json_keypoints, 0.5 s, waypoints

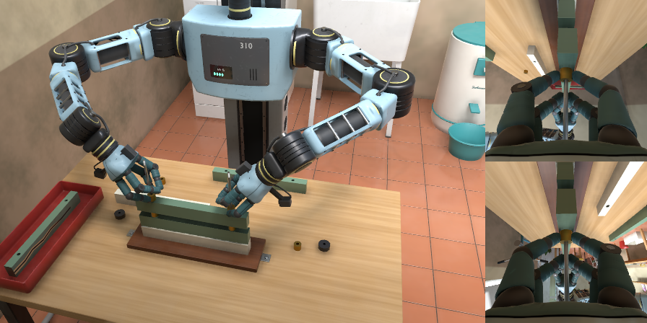R 523 -94 165, -1 67 -74, -100 -1 1, 12, tips 18 -14 130, 19 14 130, -19 6 128, -19 -6 127. L 523 90 164, 0 -67 -74, 100 0 0, 14, tips 19 14 131, 19 -15 131, -19 -8 129, -19 7 129. Base. Camera 1229 345 839, -77 -23 -60, -26 96 -4
{"right": {"points": [524.6, -174.1, 254.0, 539.0, -93.6, 164.7, 507.3, -93.9, 165.0], "thumb": [18.4, -13.9, 130.2], "index": [18.6, 14.0, 130.4], "middle": [-18.6, 6.3, 127.6], "ring": [-18.6, -6.1, 127.4]}, "left": {"points": [523.1, 170.3, 253.2, 540.0, 89.7, 164.3, 506.5, 89.6, 164.4], "thumb": [18.5, 14.5, 130.8], "index": [18.6, -15.2, 131.3], "middle": [-18.6, -8.4, 128.7], "ring": [-18.6, 6.6, 128.8]}, "base": [0.0, 0.0, 0.000]}

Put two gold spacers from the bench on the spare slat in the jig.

{"right": {"points": [524.6, -172.6, 254.5, 539.7, -93.0, 164.4, 506.9, -93.3, 164.7], "thumb": [18.4, -16.0, 130.3], "index": [18.6, 16.1, 130.5], "middle": [-18.6, 8.3, 127.7], "ring": [-18.6, -8.1, 127.4]}, "left": {"points": [522.8, 169.7, 253.3, 541.5, 89.7, 164.0, 505.4, 89.5, 163.9], "thumb": [18.5, 16.6, 130.8], "index": [18.6, -17.3, 131.3], "middle": [-18.6, -10.4, 128.7], "ring": [-18.6, 8.6, 128.8]}, "base": [-0.2, 0.0, 0.000]}
